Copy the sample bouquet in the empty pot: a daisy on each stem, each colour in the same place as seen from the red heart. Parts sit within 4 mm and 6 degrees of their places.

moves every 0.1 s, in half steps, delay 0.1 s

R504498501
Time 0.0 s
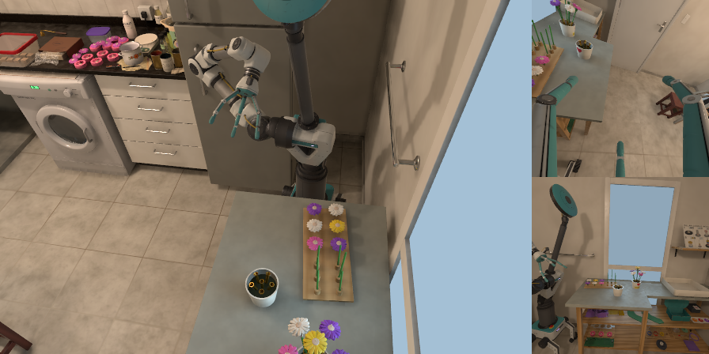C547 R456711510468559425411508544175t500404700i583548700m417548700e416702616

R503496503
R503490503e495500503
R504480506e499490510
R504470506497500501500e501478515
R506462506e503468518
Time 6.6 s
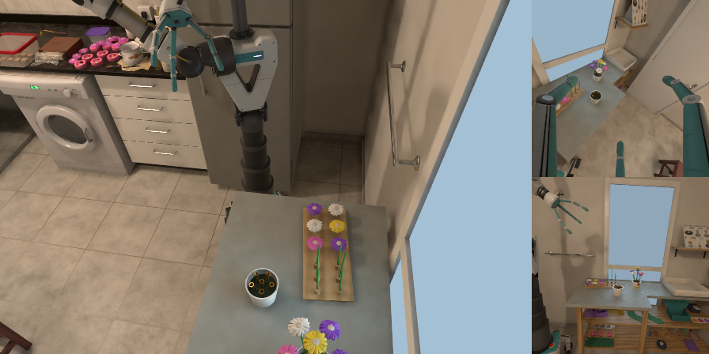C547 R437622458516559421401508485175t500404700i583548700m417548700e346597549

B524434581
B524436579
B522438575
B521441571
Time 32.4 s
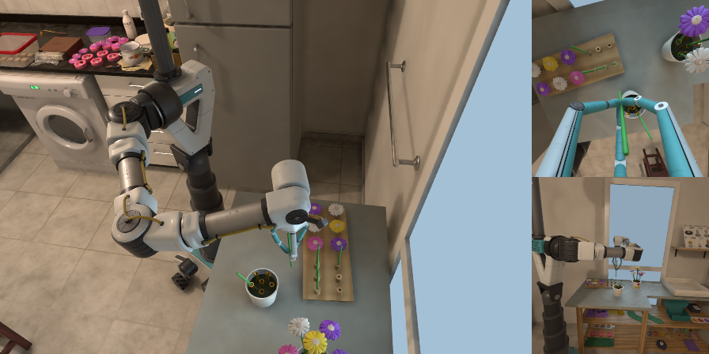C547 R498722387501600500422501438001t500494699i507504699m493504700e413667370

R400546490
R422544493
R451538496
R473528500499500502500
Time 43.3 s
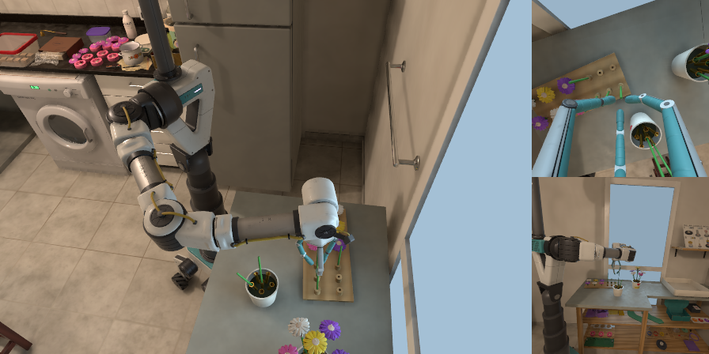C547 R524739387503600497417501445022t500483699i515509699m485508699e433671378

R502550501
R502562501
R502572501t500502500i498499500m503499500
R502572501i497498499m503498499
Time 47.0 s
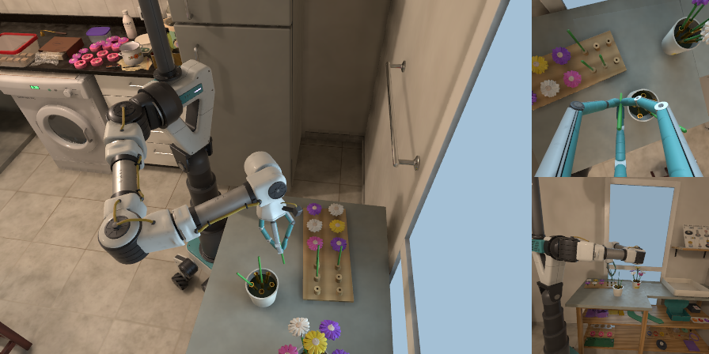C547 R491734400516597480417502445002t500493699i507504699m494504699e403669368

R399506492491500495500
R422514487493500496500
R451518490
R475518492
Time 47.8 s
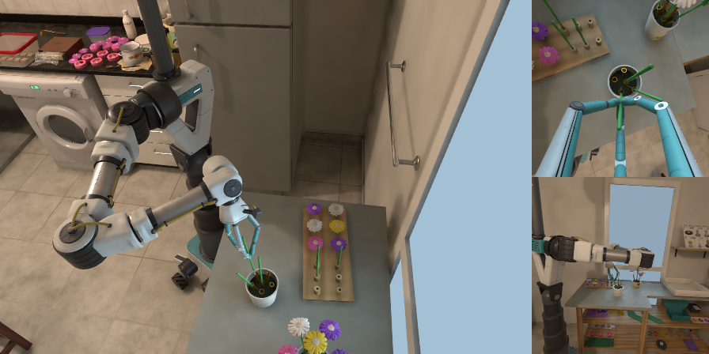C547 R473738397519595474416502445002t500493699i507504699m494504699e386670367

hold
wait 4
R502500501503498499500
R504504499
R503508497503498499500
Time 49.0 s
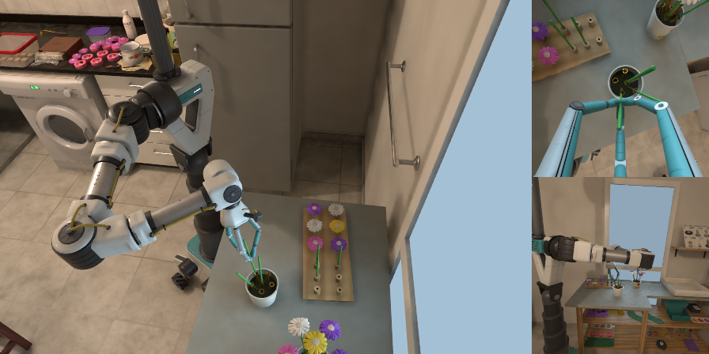C547 R474740396520595476417503445002t500493699i507504699m494504699e384671367

R503512499
R502512501
R502510501
R502510501
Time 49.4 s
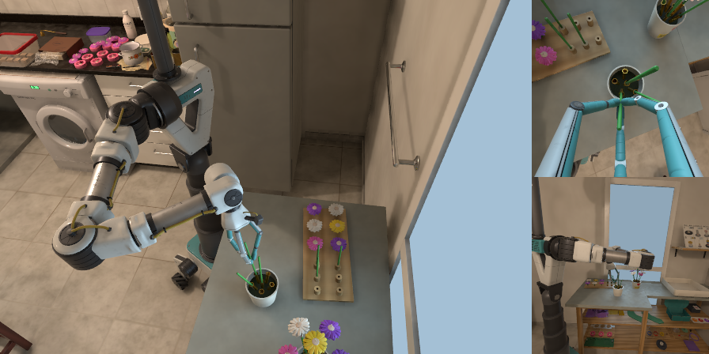C547 R474742395520595476417503445002t500493699i507504699m494504699e384672367

R503510499
R504512499
R504512499
R503512499
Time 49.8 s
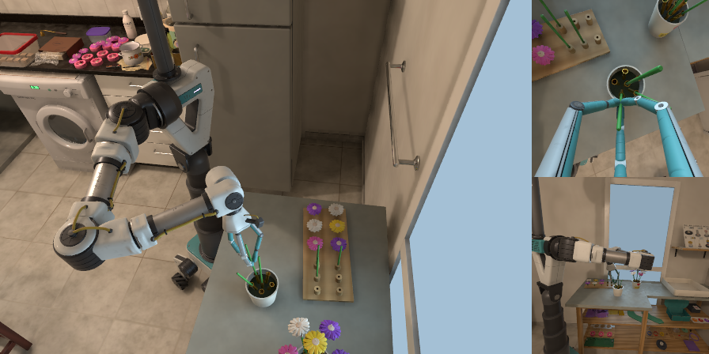C547 R475745395520595476417503445002t500493699i507504699m494504699e384673367

R503512499
R502512501
R502512501
R502510501
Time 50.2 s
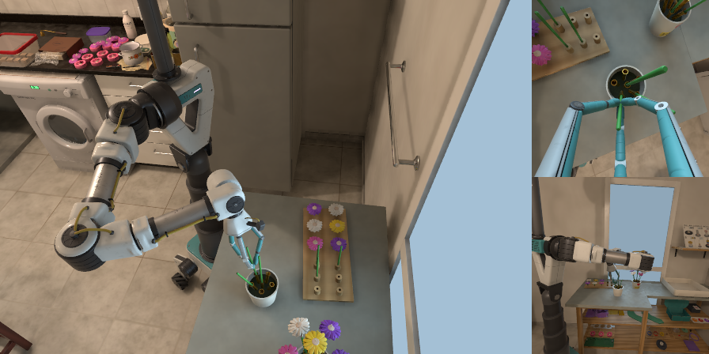C547 R475747394520595476417503445002t500493699i507504699m494504699e384674367

R503510499t500507497i492496497
R503510499
R503510499
R502506501
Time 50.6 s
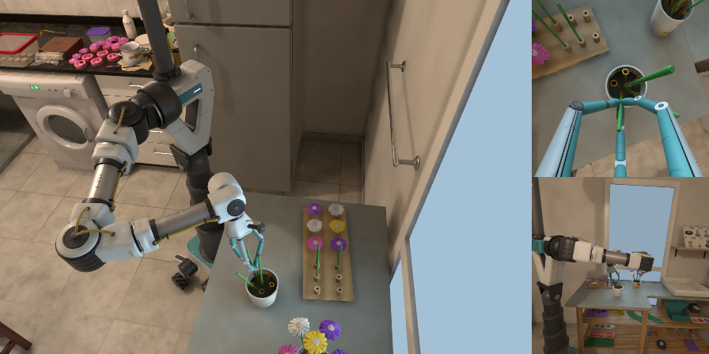C547 R476749393520595476417503445001t500494699i507504699m494504699e384675368

R499498504
hold
hold
R501498503
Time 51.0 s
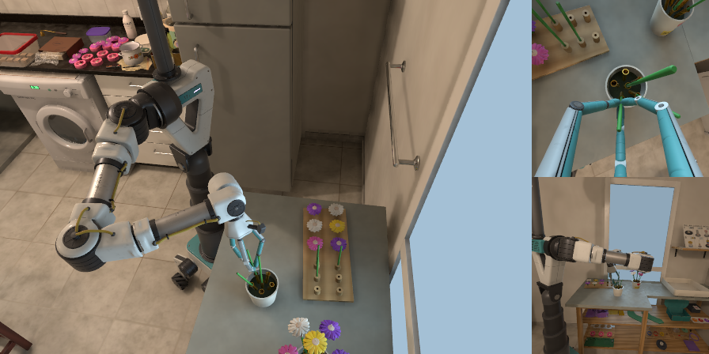C547 R475749393520595476417503445001t500494699i507504699m494504699e384675368

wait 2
Rt500505498i492496497m508496497
R499496504t500502500i496498499m504498499
Rt500499500i501500500m499500500
R499492504i501501500
R498484506t500499500i501501500m499501500
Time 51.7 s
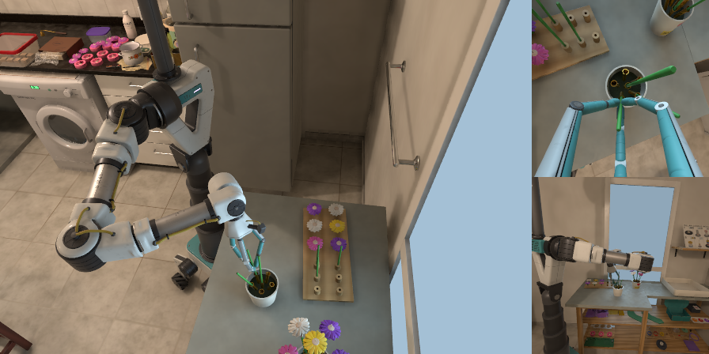C547 R475749393520595476417503445003t500493699i507505699m493504699e384675368

R494470511t500498500i502501500m498501500
R488446517t500496500i503502500m497502500
R484424522t500492500i506503500m494503500
R483408526
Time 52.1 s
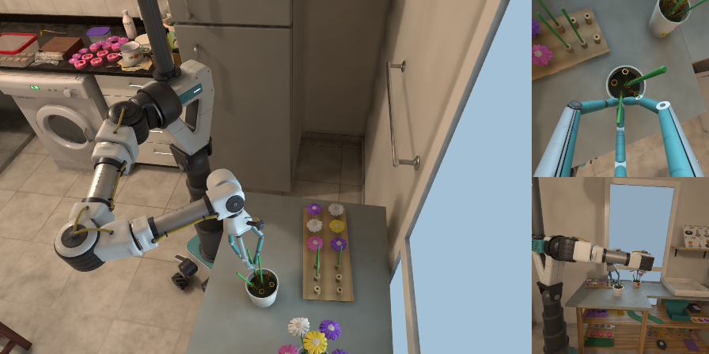C547 R474743395520595476417503445011t500489699i511507699m490506699e384672367

R487404527t500496500m496502500
R506414525503500503500
R534430519504500506500t500499500
R572452513508500509500
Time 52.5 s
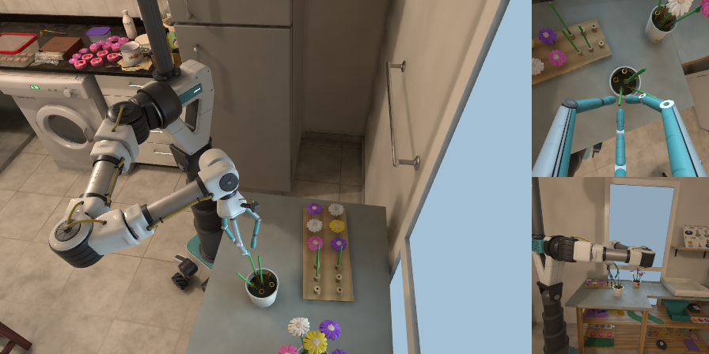C547 R473728399520595477417504445021t500483699i515509700m485509700e388667367

R603470508510500509500
R621488504513500511500e610494511
R628500500515500511500
R627512497515500513500
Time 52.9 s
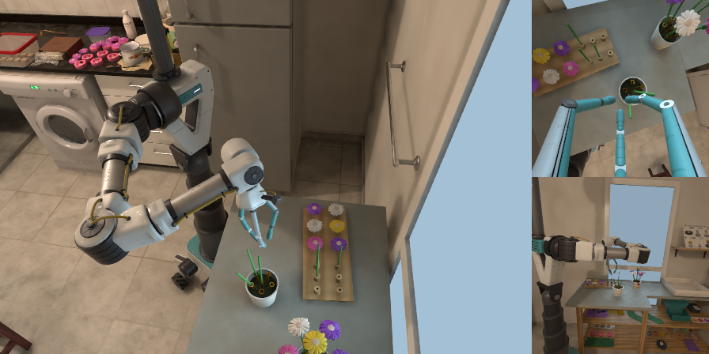C547 R487723400514597482417502445022t500483699i515509700m485509700e403666368

R626520495515500511500
R621528496513500511500
R611534494510500508500
R592538494506500506500
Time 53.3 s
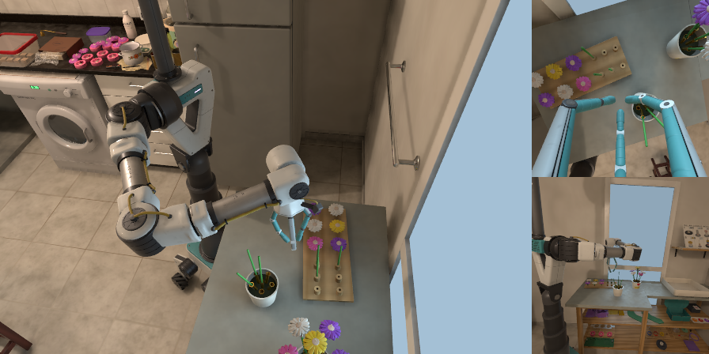C547 R509727400506599492417500445022t500483699i515509700m485509700e423667373

R571538496505500504500
R545532498
R523524499
R508512501
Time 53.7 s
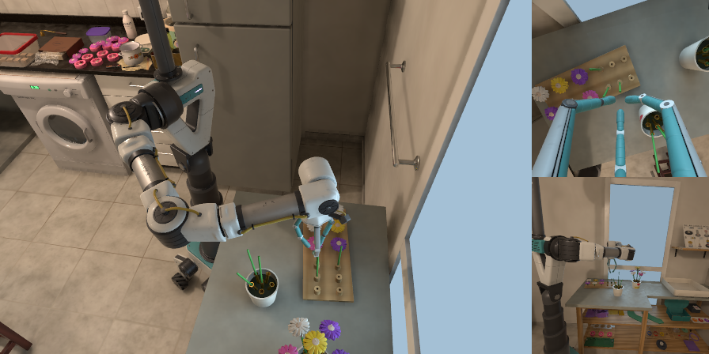C547 R522734399502600496417499445022t500483699i515509700m485509700e435669379

hold
hold
R501498504500500500500
hold
hold
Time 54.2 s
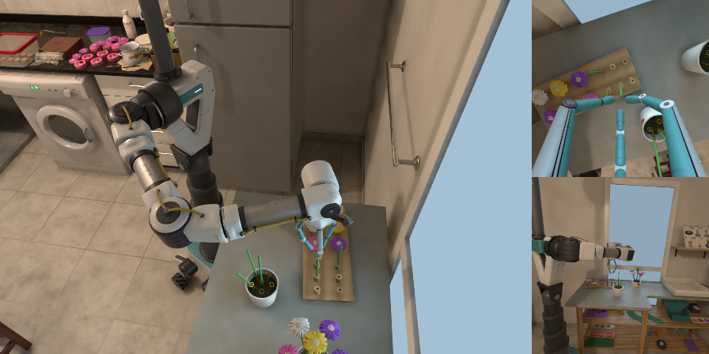C547 R524735399503600496417500445022t500483699i515509700m485509700e436670379

hold
R502506501
R503514497
R506526496503500499500
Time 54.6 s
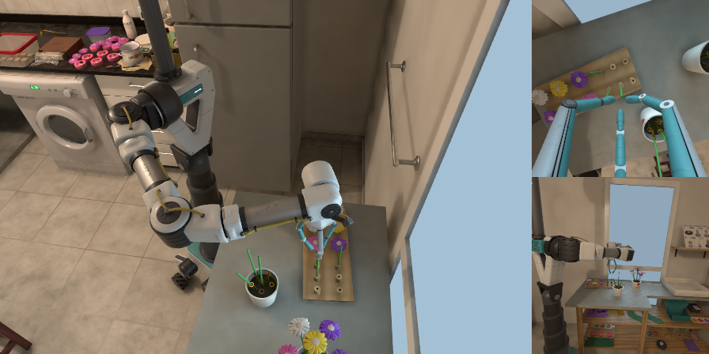C547 R524737398502600496417500445022t500483699i515509700m485509700e436671380

R506534496
R505542497
R503550499
R502562501500500500500
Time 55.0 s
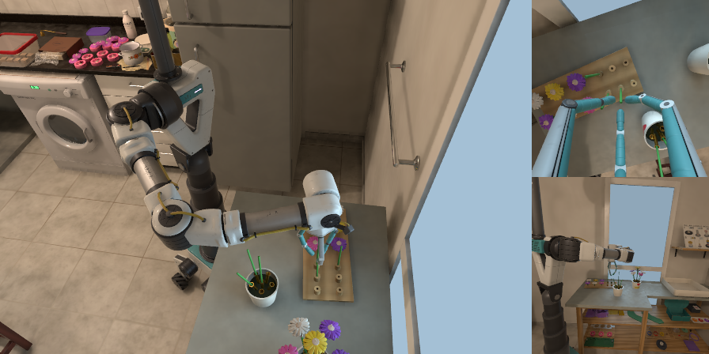C547 R525744397503600497417501445022t500483699i515509700m485509700e436674380

R502574501t500502500i498498500m502498500
R501572503i497498499m503498499
R501562503t500503499i495497498m505497498
R499544502t500499500i499500500m501500500
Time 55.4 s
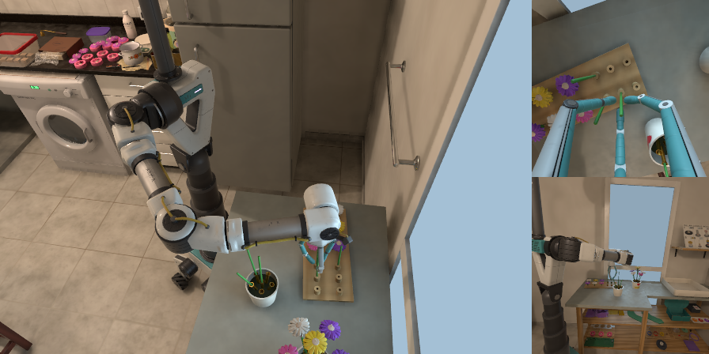C547 R525756397503600498417501445015t500485699i511506698m488507698e436680381

R499528502t500502500i497499500m503499500
R499514502t500500501i501501501m499501501
Rt500502500i498499500m502499500
Ri502501501m498501501
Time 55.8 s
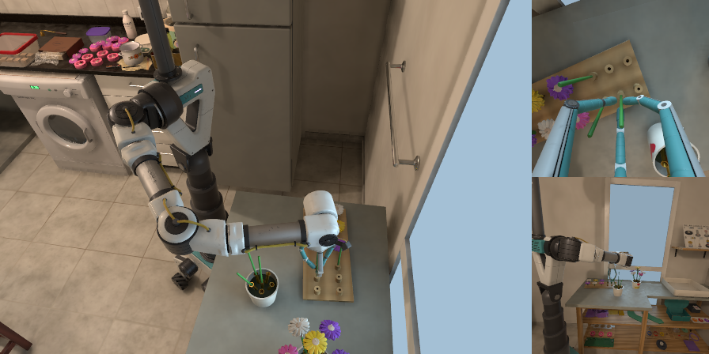C547 R525760397503600497417501445013t500486699i510506699m489507699e436682382

Rt500502500i499499500m501499500
Rt500504500i497498500m503498500
hold
Rt500504500i496498500m504498500
Rt500504500i497498500m503498500
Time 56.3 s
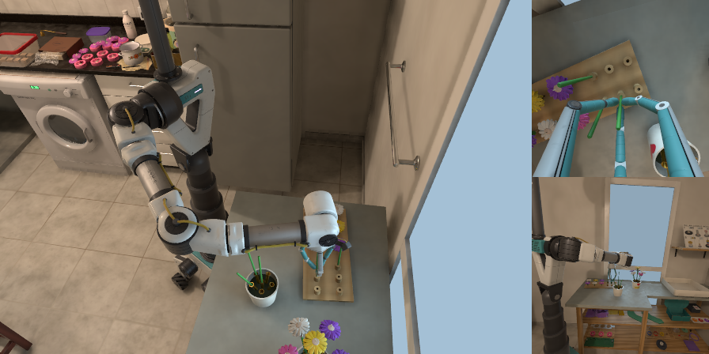C547 R525760397503600497417501445005t500491699i508505699m492505699e436682382

Rt500504500i501500500m504498500
Rt500501500i497498499m502499499
Rt500502499i495497498m504497498
Ri494497498
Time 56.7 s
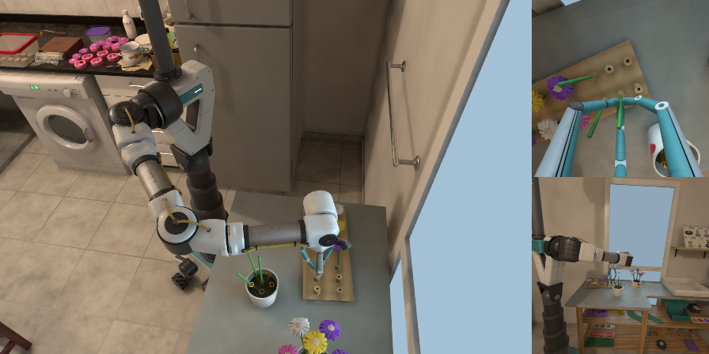C547 R525760397503600497417501445004t500492700i507504700m493504700e436682382

Rm504498498
Ri496498499
hold
hold
R499484504t500504498i495497497m505497498
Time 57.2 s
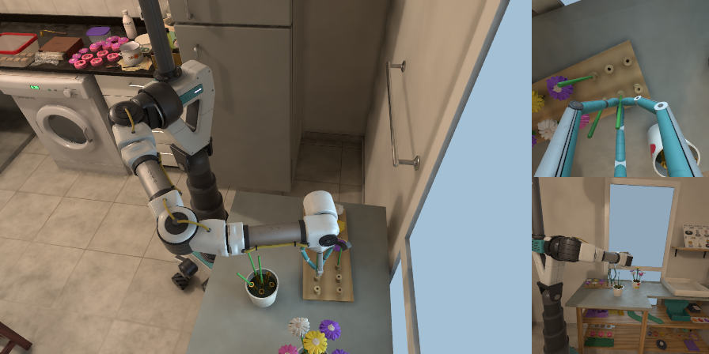C547 R525760397503600497417501445003t500492699i507504700m493504699e436682382

R499466504i494497497
R495438503502498501500m506497498
R488418498504498501500t500504499i494497498
R466408481508494501500
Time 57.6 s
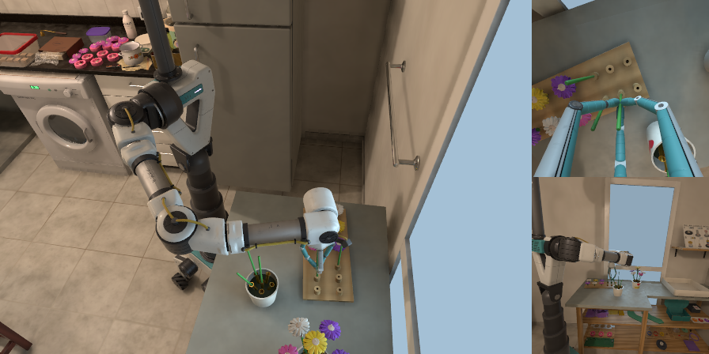C547 R525754397503600498417501445002t500492699i506504699m493504699e435678380

R441408462515490499500i493496498m507496498
R416422441521484499500
R399438429525480500500t500505498i493496497m507496497
R393456423528478499500t500506498i492496497m508496497
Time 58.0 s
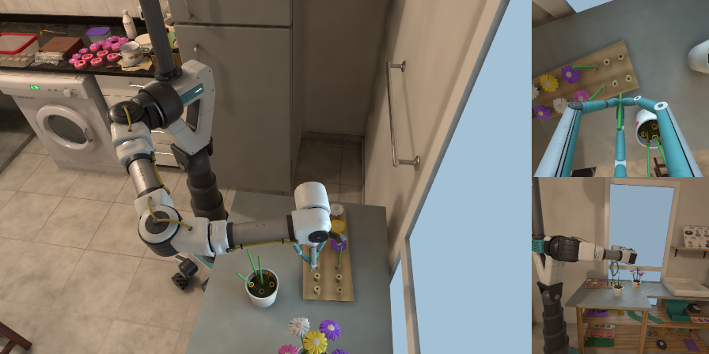C547 R515739390503600507421507440002t500492699i506504699m494504699e422674373

R389468422528478499500
R388480423528480499500
R391488429525482500500
R404502441519486500500
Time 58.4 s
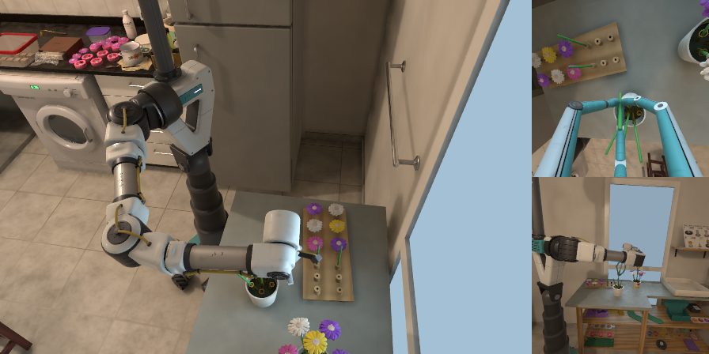C547 R498734379503598522428517433002t500492699i506504699m494504699e408674369

R421510453513488500500
R447518474508492501500
R470518488
R487512500
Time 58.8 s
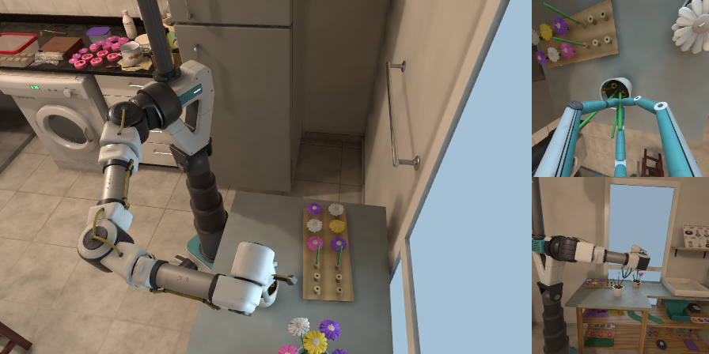C547 R483736370501595532434525429002t500492699i506504699m494504699e396676368

hold
R499500504
hold
hold
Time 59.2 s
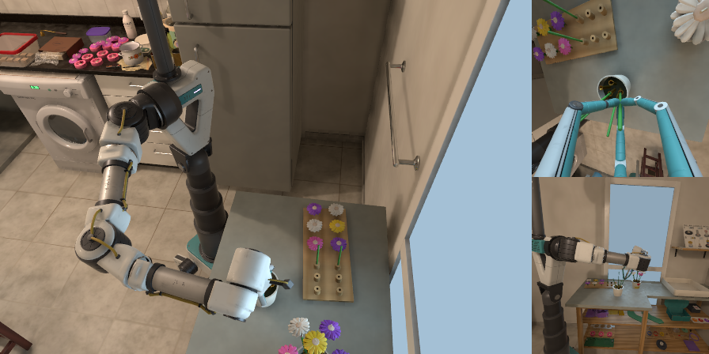C547 R481737369501595532434525429002t500492699i506504699m494504699e395676368

hold
hold
R501500504499500502500
R500502506501498504500
R502506507
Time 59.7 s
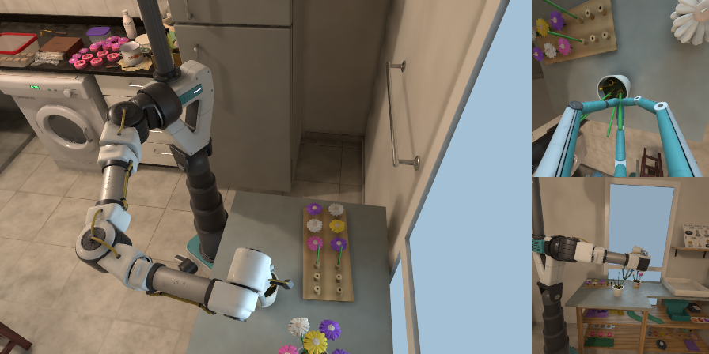C547 R482737369500595532434524429002t500492699i506504699m494504699e395676368

R502508507
R500510506t500505498m508495496
R499512508
R499512508
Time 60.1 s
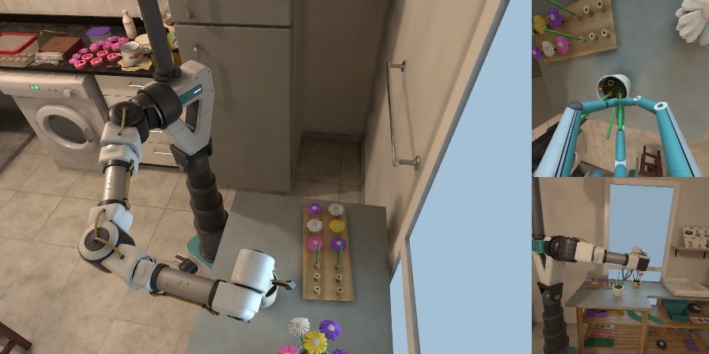C547 R482739370498594533434523429002t500492699i506504699m494504699e397677368

R499512508
R499510508
R499510508
R499510508
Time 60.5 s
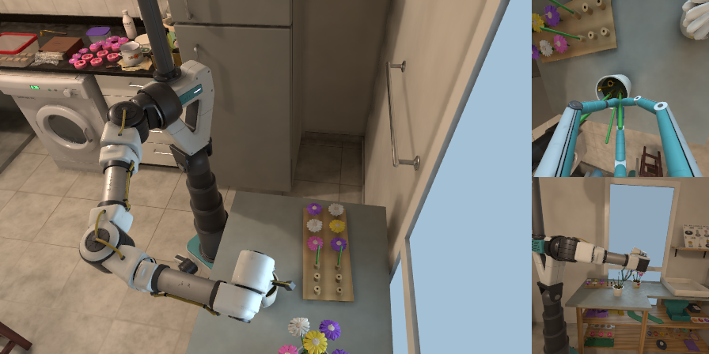C547 R482742371498594533434523429002t500492699i506504699m494504699e396678368

R499512508
R500512506
R500512506
R499510508
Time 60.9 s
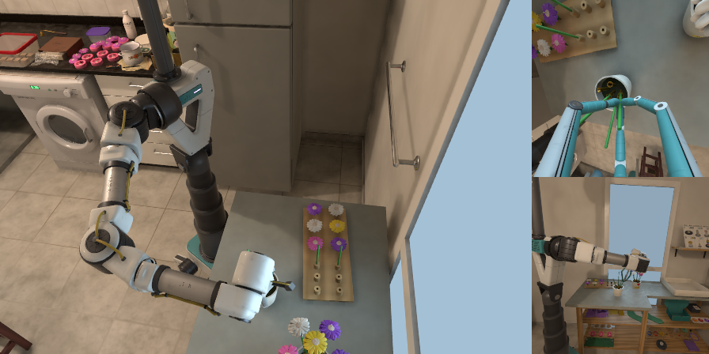C547 R482744372498594533434523429002t500492699i506504699m494504699e396679368

R499510508
R499510508
R499510508
R501510509
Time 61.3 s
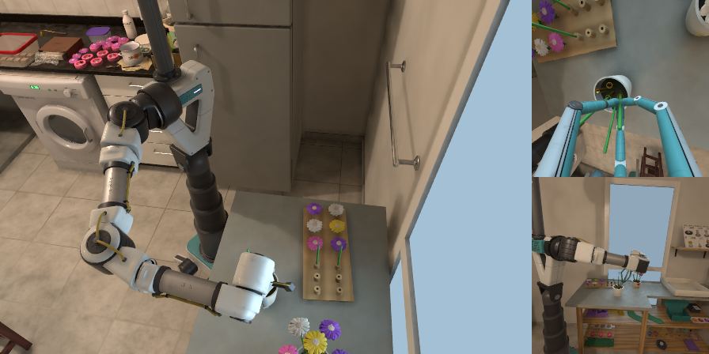C547 R482747372498594533434523429002t500492699i506504699m494504699e396680369

R501510509
R499512508
R499512508
hold
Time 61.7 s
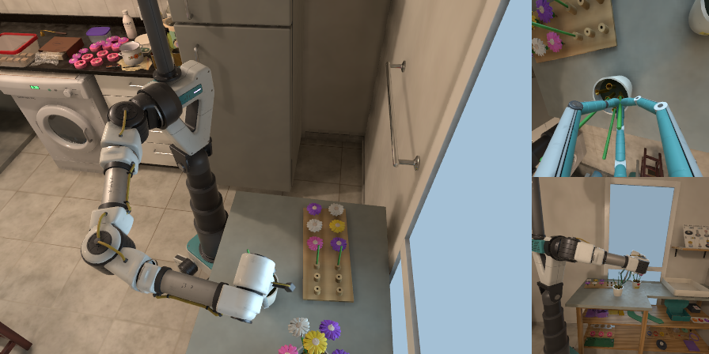C547 R482749373498594533434523429002t500492699i506504699m494504699e396681369

R499496504
hold
hold
hold
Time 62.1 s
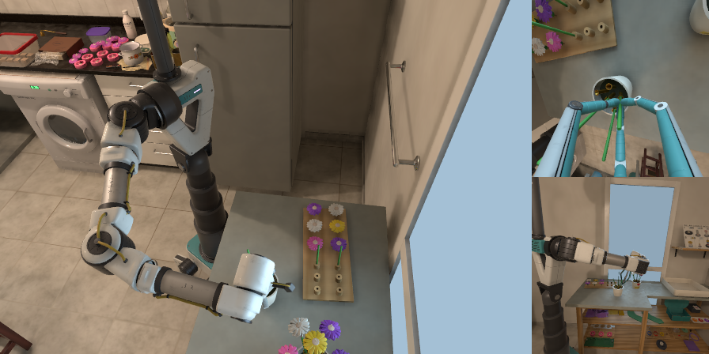C547 R482749373498595533434523429002t500492699i506504699m494504699e396681369

hold
hold
Rt500504499i494496497m505497498
R499496502t500501499i498499499m502499499
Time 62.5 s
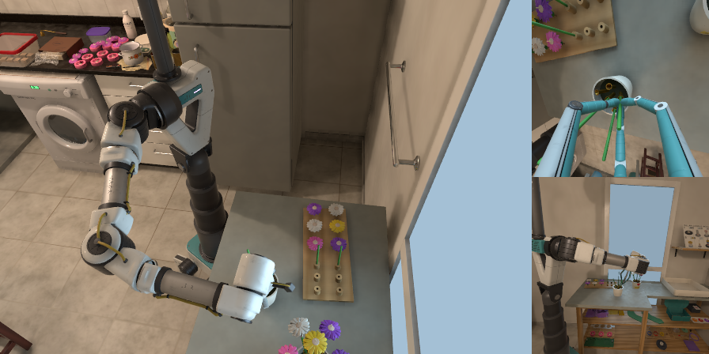C547 R482749373498594533434523429002t500492699i506504699m494504699e396681369

R499494502t500499500i501500500m499500500
R500492500t500499500i501501500m499501500
R501482498t500498500i502501500m499501500
R501468492t500498500i502501500m498501500
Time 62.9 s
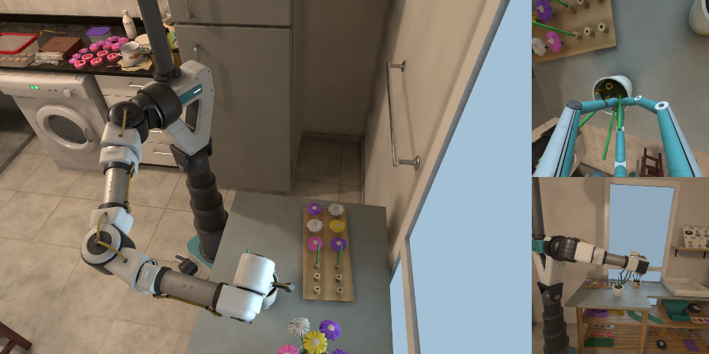C547 R482748373498594533434523429006t500490699i508505699m492505699e396681369

R501440484t500494500i506503500m495503500
R502416475t500494500i506504500m494503500
R504402474
R509406480497502501500t500498500
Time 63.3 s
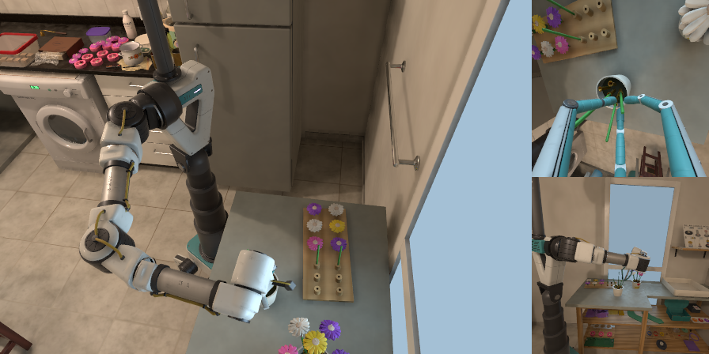C547 R482738369498594533434524429018t500484699i514508699m487508699e397678368

R528420505495504503500t500499501m499501501
R549434531491506501500
R572456562487510502500
R586474585480514502500
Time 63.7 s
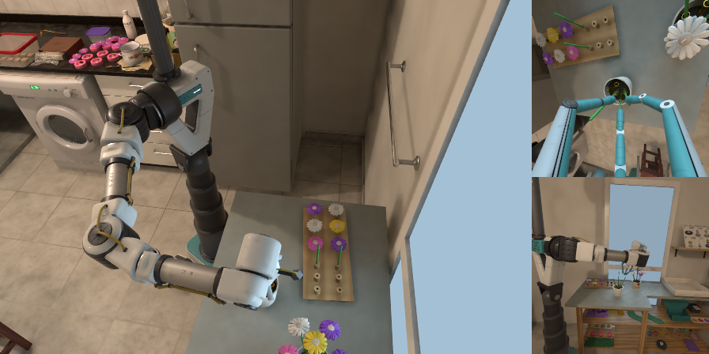C547 R487725370499595530432521430021t500483700i515509699m485509700e402672368

R594490598479516501500
R596502605477518501500
R594512604477518501500
R592520604475520500500
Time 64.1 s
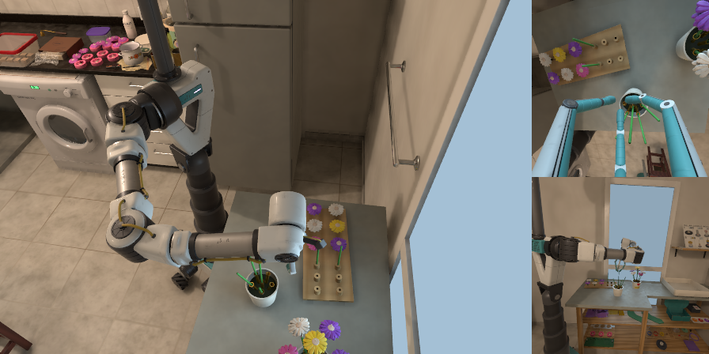C547 R506724387500599516424510436021t500483700i515509699m485509700e419669372

R589526601477518501500
R584532597479516501500
R572536582485512501500
R556536567489508501500
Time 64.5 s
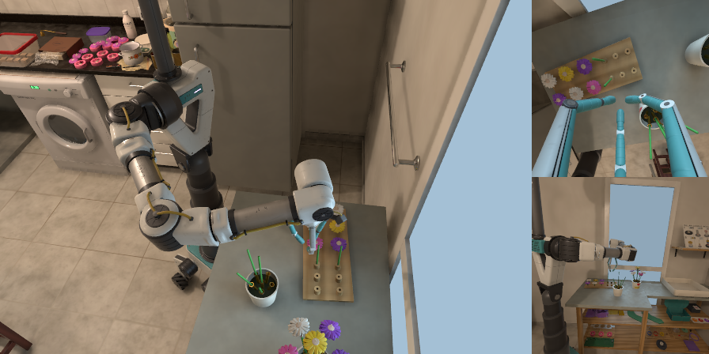C547 R519729401500600504419502442021t500483700i515509699m485509700e431669377

R536532543494506498500
R519526525496502499500
R507514511
hold
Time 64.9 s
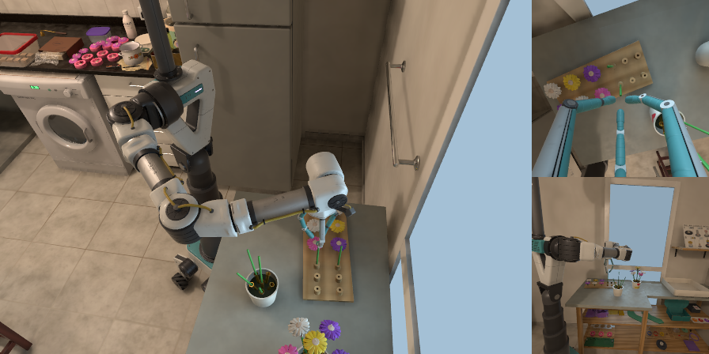C547 R525735408500600500417500444021t500483700i515509699m485509700e441671383

R499500504
hold
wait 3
R501506503
R504514499
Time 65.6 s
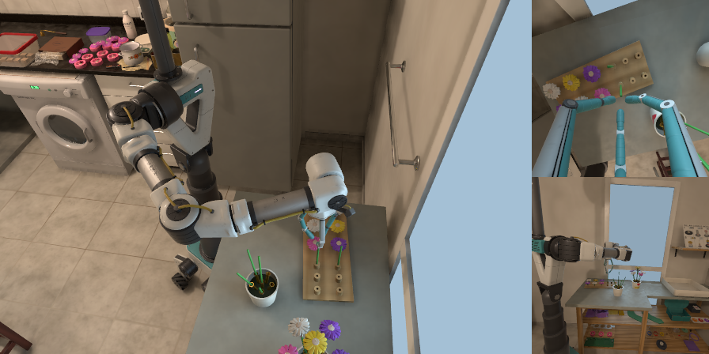C547 R525736408500600500417500444021t500483700i515509699m485509700e441671382

R506526500
R506534500
R504542501
R502550501
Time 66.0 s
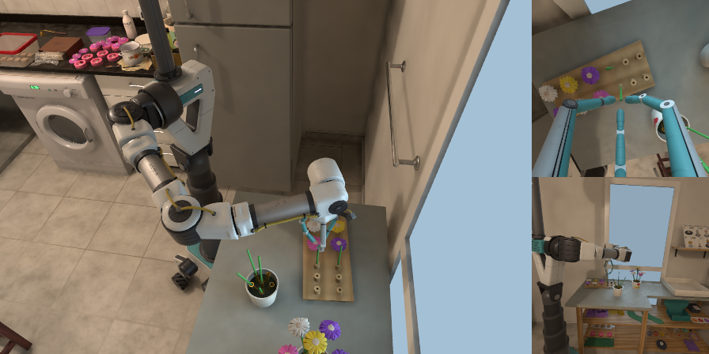C547 R526740408500600500417500444021t500483700i515509699m485509700e441673383

R499562502
R499574504t500503500i498499500m503498500
R499572504t500503499i497498499m504497498
R499562502t500504499i496497499m505497498
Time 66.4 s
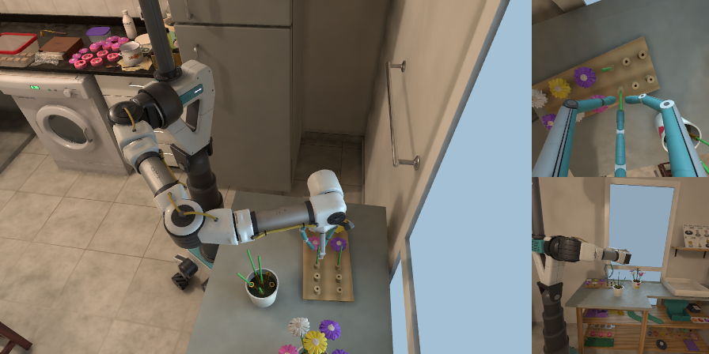C547 R526752408500600500417500444018t500485700i514508699m487508700e441678384

R499542502t500501500i500499500m501500500
R499528502t500502500i498499500m503498500
Rt500499501i500501501m498501501
R501504503
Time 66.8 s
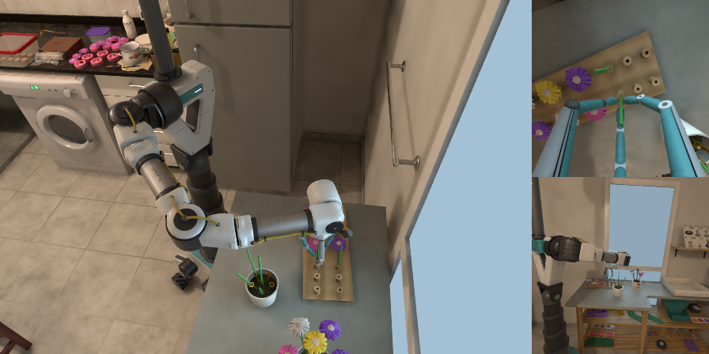C547 R526760408500600500417500444012t500487699i511507699m490505699e440683385

hold
Rt500503500i498498500m502499500
Rt500506500i496497500m504498500
Rt500506500i496497500m504498500
Rt500506500i496498500m504498500
